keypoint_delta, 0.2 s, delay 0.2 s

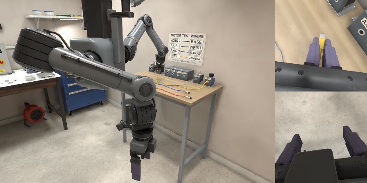R 13 456 465, 0 100 0, -37 0 -93, 94. L 200 407 1671, -3 71 71, 100 0 4, 13. Base. Camera 497, 0 36 93, 100 0 0

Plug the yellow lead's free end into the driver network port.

R500500500500500500500500500 L548491444535502487561502499 B500500500
